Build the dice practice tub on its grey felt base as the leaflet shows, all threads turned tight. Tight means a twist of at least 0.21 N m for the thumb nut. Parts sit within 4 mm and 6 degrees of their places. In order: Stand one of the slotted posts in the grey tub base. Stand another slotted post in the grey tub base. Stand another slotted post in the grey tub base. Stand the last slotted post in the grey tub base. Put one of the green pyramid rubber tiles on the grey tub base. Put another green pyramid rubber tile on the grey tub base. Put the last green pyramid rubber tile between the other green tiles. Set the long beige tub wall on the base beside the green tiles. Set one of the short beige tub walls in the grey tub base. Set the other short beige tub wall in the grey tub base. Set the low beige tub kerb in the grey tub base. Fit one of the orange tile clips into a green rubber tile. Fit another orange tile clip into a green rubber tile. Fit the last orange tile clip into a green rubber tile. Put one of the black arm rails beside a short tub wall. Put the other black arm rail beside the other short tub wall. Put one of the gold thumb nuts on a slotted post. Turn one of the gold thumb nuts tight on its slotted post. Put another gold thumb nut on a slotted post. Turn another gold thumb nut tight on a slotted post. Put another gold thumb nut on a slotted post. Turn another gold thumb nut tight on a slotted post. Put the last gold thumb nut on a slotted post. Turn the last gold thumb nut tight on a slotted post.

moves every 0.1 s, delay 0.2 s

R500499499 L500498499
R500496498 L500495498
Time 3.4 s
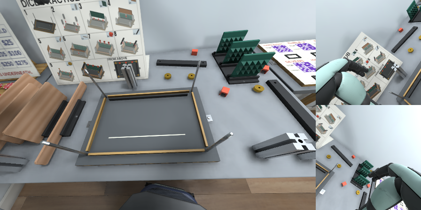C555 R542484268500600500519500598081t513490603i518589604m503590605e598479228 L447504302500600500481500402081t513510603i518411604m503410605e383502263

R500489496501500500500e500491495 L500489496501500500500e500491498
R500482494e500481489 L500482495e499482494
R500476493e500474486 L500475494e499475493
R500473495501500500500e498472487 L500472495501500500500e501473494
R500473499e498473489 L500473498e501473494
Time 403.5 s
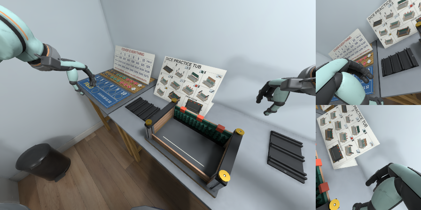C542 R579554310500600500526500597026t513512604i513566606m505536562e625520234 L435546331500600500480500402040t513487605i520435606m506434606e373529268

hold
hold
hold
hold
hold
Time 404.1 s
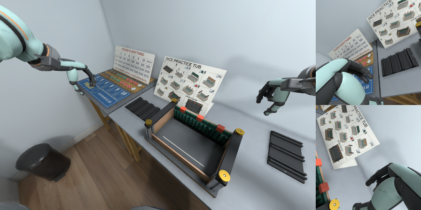C542 R579554310501600500526500597026t513512604i513566606m505536562e625520234 L435546331500600500480500402040t513487605i520435606m506434606e373529268

done
